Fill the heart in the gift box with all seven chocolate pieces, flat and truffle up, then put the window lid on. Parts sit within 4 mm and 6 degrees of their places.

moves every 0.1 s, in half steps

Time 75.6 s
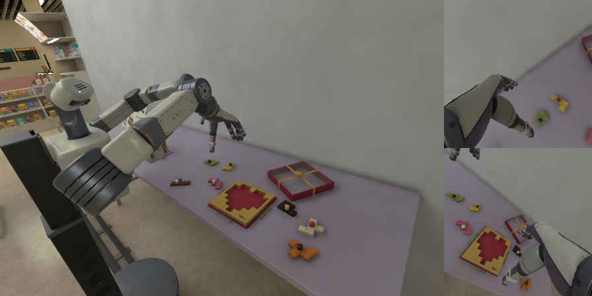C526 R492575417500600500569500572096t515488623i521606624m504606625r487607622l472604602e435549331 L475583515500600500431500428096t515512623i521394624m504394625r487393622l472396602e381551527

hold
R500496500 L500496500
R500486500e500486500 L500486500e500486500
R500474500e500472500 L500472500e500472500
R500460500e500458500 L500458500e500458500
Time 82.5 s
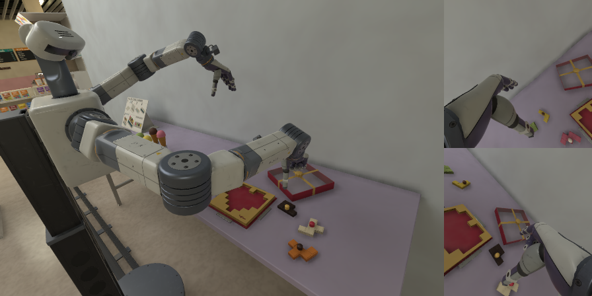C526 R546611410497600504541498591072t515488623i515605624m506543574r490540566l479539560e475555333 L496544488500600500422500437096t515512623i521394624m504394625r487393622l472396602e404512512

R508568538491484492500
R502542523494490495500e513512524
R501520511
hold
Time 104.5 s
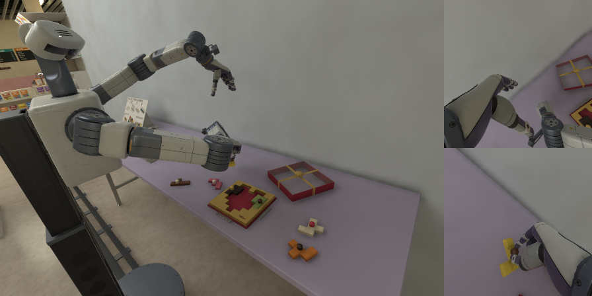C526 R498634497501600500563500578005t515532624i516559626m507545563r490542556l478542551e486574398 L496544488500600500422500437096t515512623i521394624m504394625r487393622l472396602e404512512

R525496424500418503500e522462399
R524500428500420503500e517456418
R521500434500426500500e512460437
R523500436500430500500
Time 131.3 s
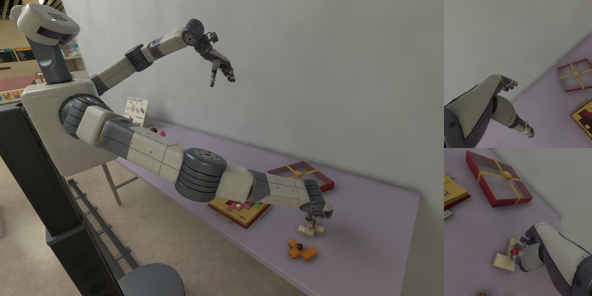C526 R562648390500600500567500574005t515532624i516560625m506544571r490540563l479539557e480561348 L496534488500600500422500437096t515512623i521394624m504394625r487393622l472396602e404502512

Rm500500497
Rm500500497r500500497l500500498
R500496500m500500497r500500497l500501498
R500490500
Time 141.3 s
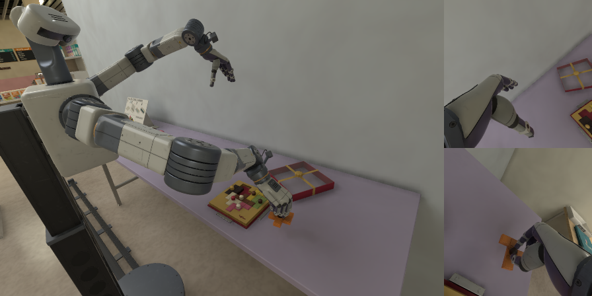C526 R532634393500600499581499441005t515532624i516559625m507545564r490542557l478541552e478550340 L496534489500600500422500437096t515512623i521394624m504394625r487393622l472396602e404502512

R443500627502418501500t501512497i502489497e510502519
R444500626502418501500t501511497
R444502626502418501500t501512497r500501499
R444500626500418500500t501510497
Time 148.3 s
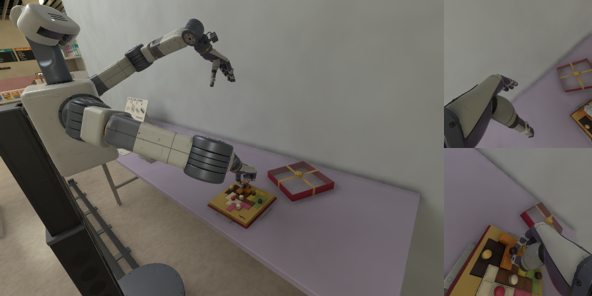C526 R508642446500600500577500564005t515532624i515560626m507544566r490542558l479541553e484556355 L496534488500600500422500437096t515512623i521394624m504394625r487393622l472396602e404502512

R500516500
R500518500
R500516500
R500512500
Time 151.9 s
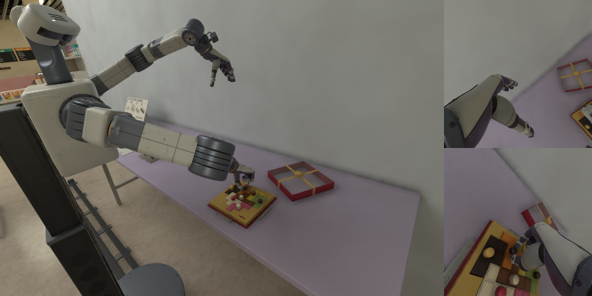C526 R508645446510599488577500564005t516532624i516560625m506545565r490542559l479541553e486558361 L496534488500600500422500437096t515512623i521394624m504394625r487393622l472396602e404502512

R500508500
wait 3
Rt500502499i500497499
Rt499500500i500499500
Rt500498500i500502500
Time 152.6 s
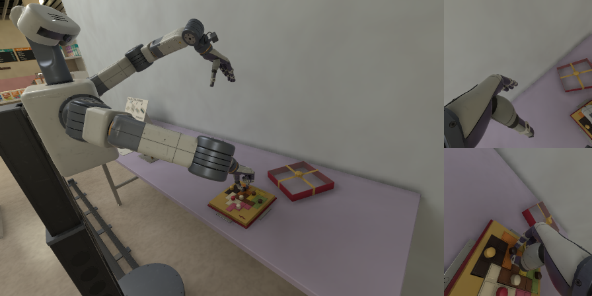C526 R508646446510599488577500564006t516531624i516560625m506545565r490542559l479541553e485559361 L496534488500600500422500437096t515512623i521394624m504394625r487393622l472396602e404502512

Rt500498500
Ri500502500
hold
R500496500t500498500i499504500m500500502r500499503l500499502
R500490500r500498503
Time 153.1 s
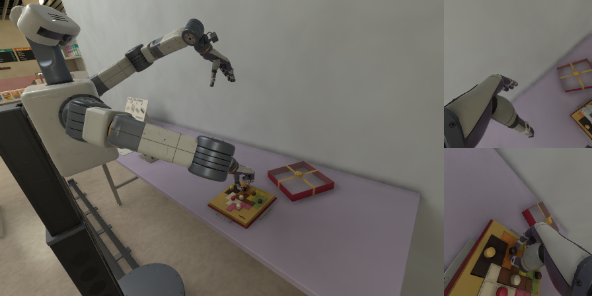C526 R508645446510599488577500564010t516529624i516563625m506545566r490542559l479540553e485559361 L496534488500600500422500437096t515512623i521394624m504394625r487393622l472396602e404502512

R502476501500502500500t500489500i499512500m500501503r500498503
R502458501t500488500i500512500m500500502r500499503l500500502
R520444504505510504500i500510500m500500502e506468492
R550440508509522508500m500498505r500500502
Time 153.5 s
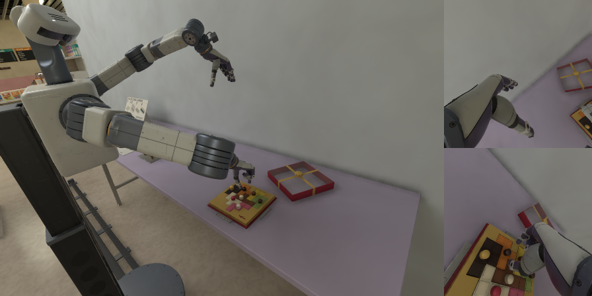C526 R510638446509599489578500562027t516518624i516575625m506545569r490540563l478540556e486556360 L496534488500600500422500437096t515512623i521394624m504394625r487393622l472396602e404502512

R585450514517538511500m500499505r500500502l500500502
R612466519525550513500r500500502
R627484520531558513500
R629496520532560511500l501500501
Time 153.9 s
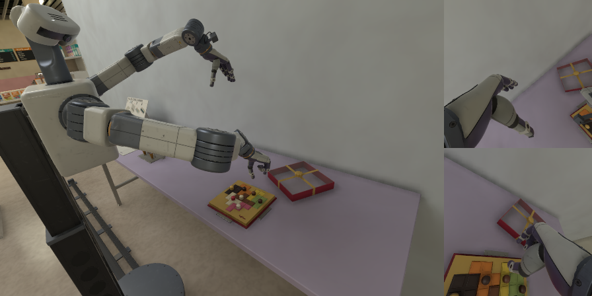C526 R529631450499600503593500536029t515517624i516577625m506544574r490540566l478540558e487554363 L496534488500600500422500437096t515512623i521394624m504394625r487393622l472396602e404502512

R629500520533562507500e508518556
R627502520534562503500
R624502520533560499500l500499501
R617508520531558497500
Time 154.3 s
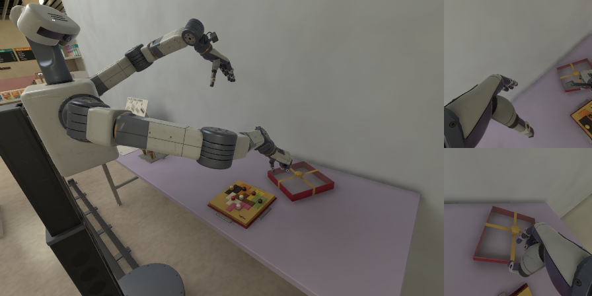C526 R553631455500597525600501496029t516516624i516577625m506544574r490540566l479539559e488558375 L496534488500600500422500437096t515512623i521394624m504394625r487393622l472396602e404502512

R605512518528552495500
R585518514522542492500
R559520510515530492500
R533520507508518494500
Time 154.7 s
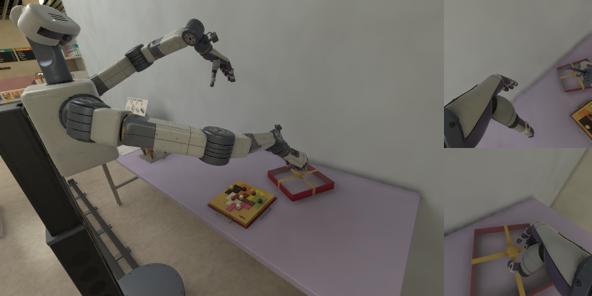C526 R571634458512591538595501468029t516516624i516577625m506544574r490540566l479539559e487564390 L496534489500600500422500437096t515512623i521394624m504394625r487393622l472396602e404502512

R513516503
hold
R500504500500500500500
hold
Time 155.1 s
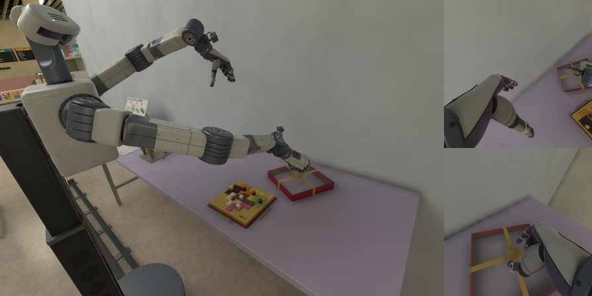C526 R573636459515591539593500464029t516516624i516577625m506544574r490540566l479539559e486565393 L496534488500600500422500437096t515512623i521394624m504394625r487393622l472396602e404502512

hold
hold
hold
R500506500
R500514500
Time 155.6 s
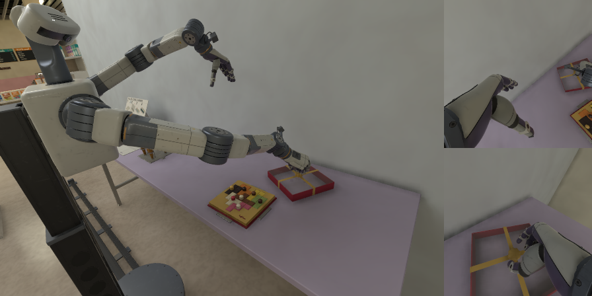C526 R573636459515591539593500464029t516516624i516577625m506544574r490540566l479539559e486566394 L496534488500600500422500437096t515512623i521394624m504394625r487393622l472396602e404502512

R500522500
R500524500t499505500i499495500
R500520500
R500514500i500495500
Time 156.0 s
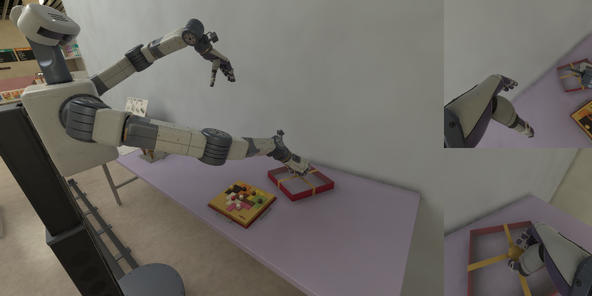C526 R573640459515591539593500464024t515520624i515574625m506544574r490540566l479539559e484568396 L496534489500600500422500437096t515512623i521394624m504394625r487393622l472396602e404502512

R500508500t500503500i500495500
Rt500503500i500495500
Rt500503500i500495500
Rt500503500i500494500
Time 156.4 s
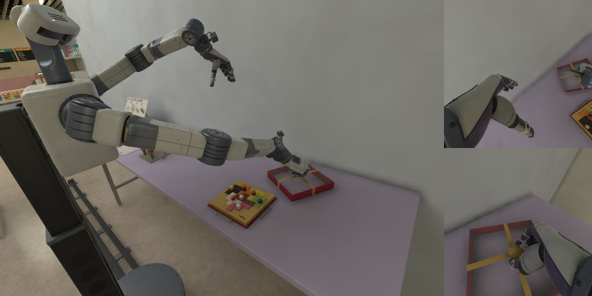C526 R573641459515591539593500464019t515523624i515569626m506544574r490540566l479539559e484568397 L496534488500600500422500437096t515512623i521394624m504394625r487393622l472396602e404502512

Rt500501500i500497499
Rt501505499i501494498m500500499r500500499l500501499
Rt501510498i501490497m500500497r500500497l501500497
Rt501512497i501489497
Rm500500497r500500497l501501497
R500494500m500500497r500500497l501501497
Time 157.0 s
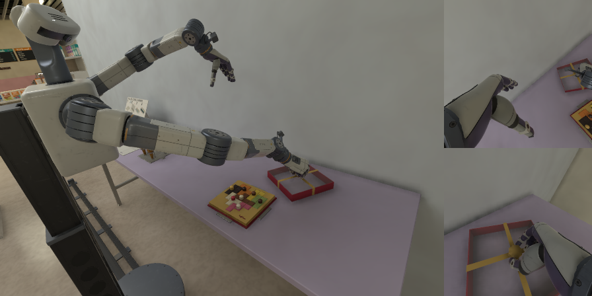C526 R573641459515591539593500464017t515524624i515567625m506544571r490540563l479539556e484568397 L496534488500600500422500437096t515512623i521394624m504394625r487393622l472396602e404502512

R500486500t501511498m500500497r500500497
R497470497m500500497r500500497l500500498e513478475
R488452495500498500500
R469442487500492500500m500500497r500501497l500500498
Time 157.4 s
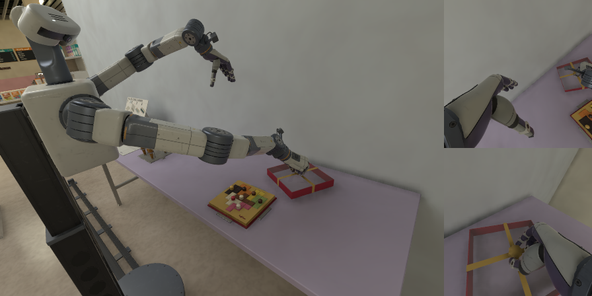C526 R572636459515591539593500464017t515524624i515567625m506544567r491540560l479540554e486565393 L496534489500600500422500437096t515512623i521394624m504394625r487393622l472396602e404502512

R440444475500486500500
R413458466500482500500
R397476461500478500500m500500497r499501498l500501499
R393490460502476501500e488480393
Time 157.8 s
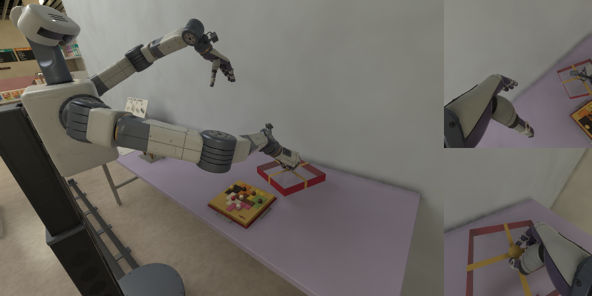C526 R558628453511591540597499474017t515524624i515567625m506544565r490541557l479540552e487560371 L496534488500600500422500437096t515512623i521394624m504394625r487393622l472396602e404502512

R391498458502476501500e483476399
R393500460502476501500
R391504458499476502500i502489498m500501500r500502499l500501499
R391502458499476502500
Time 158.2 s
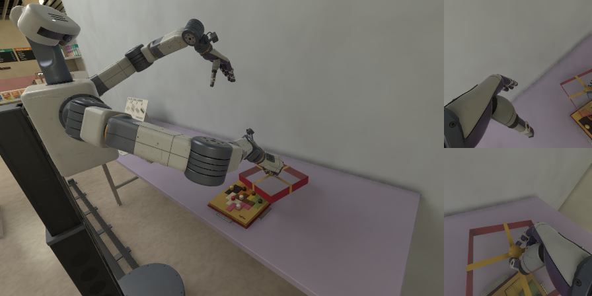C526 R537627445505591542599499490017t515524624i515567625m506544563r490542556l478541551e483556353 L496534489500600500422500437096t515512623i521394624m504394625r487393622l472396602e404502512

R391500458500476500500
R393502460502476501500
R391506458502476501500
R403516463500478503500
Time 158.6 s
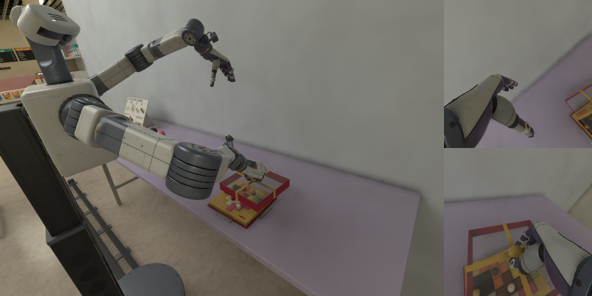C526 R516628437499591542600499505018t515524624i515567626m506545563r490543556l478542551e477553339 L496534488500600500422500437096t515512623i521394624m504394625r487393622l472396602e404502512

R416528469499482502500
R446534481500488500500e490496484
R474532491
R494522498
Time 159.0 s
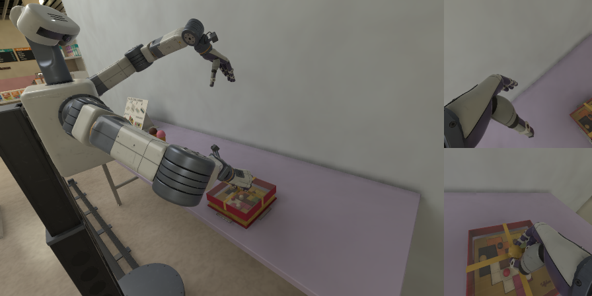C526 R504633432495591542599499514018t515524624i515567626m506545563r490543556l478542551e474552335 L496534488500600500422500437096t515512623i521394624m504394625r487393622l472396602e404502512

R500512500
hold
hold
hold
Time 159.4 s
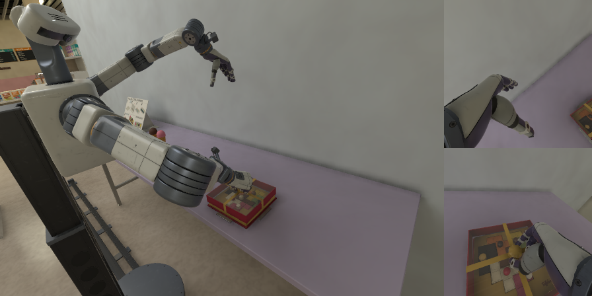C526 R504635432495591542599500514018t515524624i515567626m506545563r490543556l478542551e475553335 L496534488500600500422500437096t515512623i521394624m504394625r487393622l472396602e404502512

R500502500
R502504501
R500510500499502502500
R500514500
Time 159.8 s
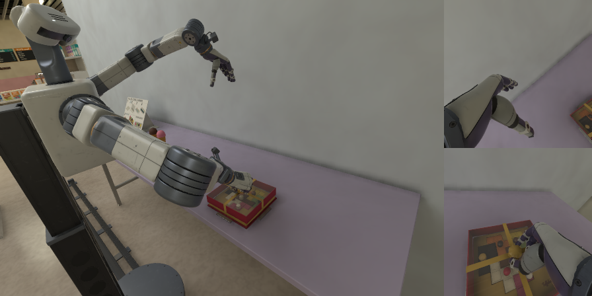C526 R504636432494591542599500514018t515524624i515567626m506545563r490543556l478542551e475553336 L496534488500600500422500437096t515512623i521394624m504394625r487393622l472396602e404502512

R500516500
R501518498
R500516500
R500512500
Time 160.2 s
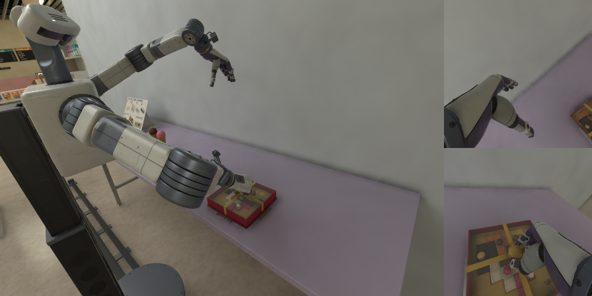C526 R504639432494591541599500513018t515524624i515567626m506545563r490543556l478542551e475555337 L496534488500600500422500437096t515512623i521394624m504394625r487393622l472396602e404502512

hold
R500502500
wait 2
Rt500506499i500495499
Rt499500500i500500501
Rt500498500i500502500
Rt500496500i500504500
Rt500490500i500512499m500499503r500499502l500499501
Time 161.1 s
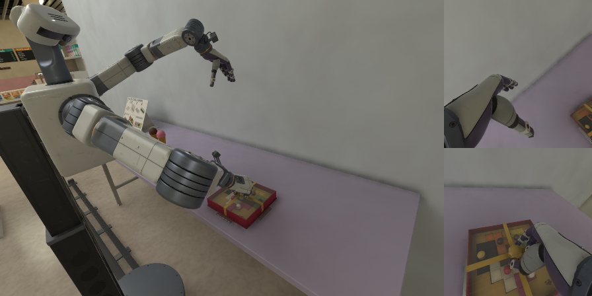C526 R504640432494591541599500513021t515521624i515569626m506545563r490543556l478542551e475555337 L496534488500600500422500437096t515512623i521394624m504394625r487393622l472396602e404502512

Rm500499507r500496503l501498505
Rt500494500i500511499m500498507r500499505l500499504
Ri500503500m500499507r500499504l501498504
Ri500499500m500500505r500500506l500499504
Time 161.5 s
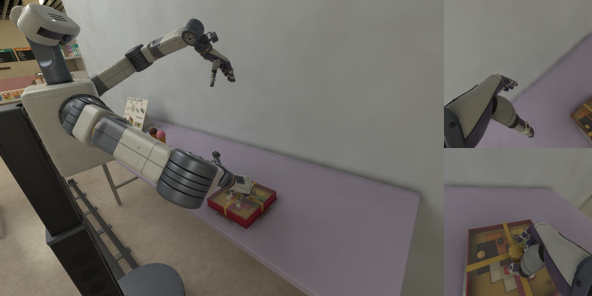C526 R504640432494591541599500513034t515513624i515582625m506543570r490541560l478540555e475556337 L496534488500600500422500437096t515512623i521394624m504394625r487393622l472396602e404502512

Rr500499505l501499504
Rr500500504l500500503
Rm500500501r500500502
R500496500l500500501
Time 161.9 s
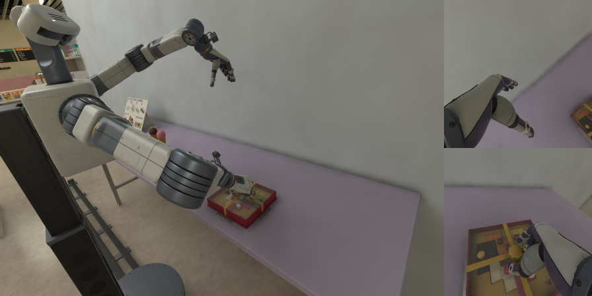C526 R504640432494591541599500513033t515513624i515579625m506543574r490540566l478539559e475556337 L496534488500600500422500437096t515512623i521394624m504394625r487393622l472396602e404502512

R500488500t500501500
R500472500
R500452500
R500430500
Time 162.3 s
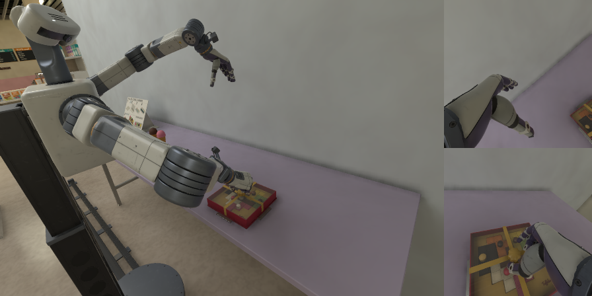C526 R504633432494591541599500513033t515514624i515579625m506543574r490540566l478539559e475553336 L496534488500600500422500437096t515512623i521394624m504394625r487393622l472396602e404502512

R500410500
R498400499
R498396499
R497402497
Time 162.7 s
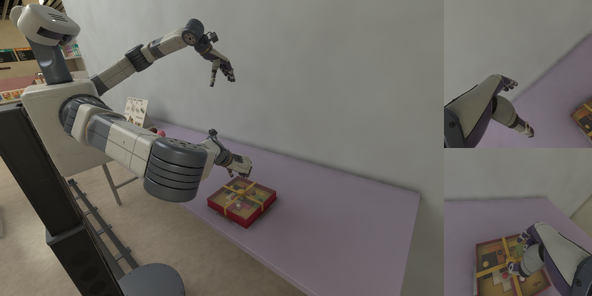C526 R504614432495591541599500513033t515514624i515579625m506543574r490540566l478539559e472546331 L496534488500600500422500437096t515512623i521394624m504394625r487393622l472396602e404502512

R494416498
R491442495
R487468494
R487488494
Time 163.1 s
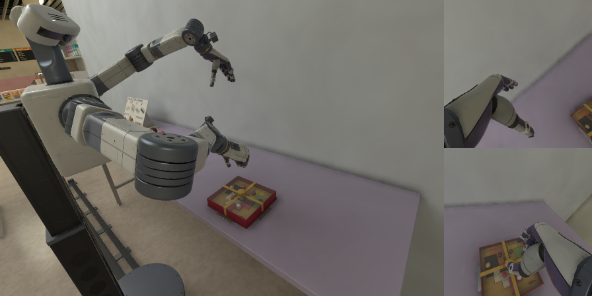C526 R502604431494591541599500513033t515514624i515579625m506543574r490540566l478539559e470541327 L496534488500600500422500437096t515512623i521394624m504394625r487393622l472396602e404502512

hold
hold
hold
R500500500
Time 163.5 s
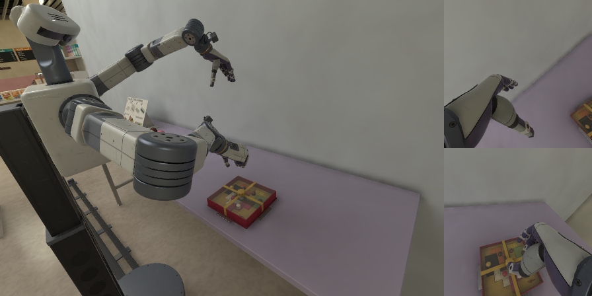C526 R501604431494591541599500513033t515514624i515579625m506543574r490540566l478539559e470541327 L496534488500600500422500437096t515512623i521394624m504394625r487393622l472396602e404502512

hold
hold
hold
hold
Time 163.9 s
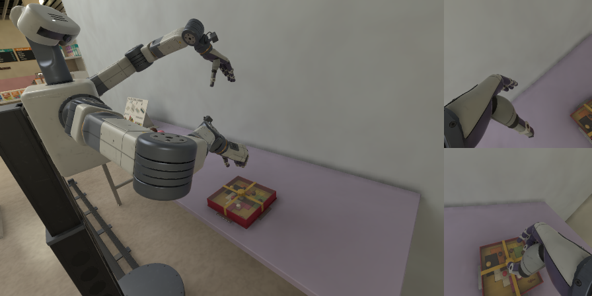C526 R501604431494591541599500513033t515514624i515579625m506543574r490540566l478539559e470541327 L496534488500600500422500437096t515512623i521394624m504394625r487393622l472396602e404502512

done
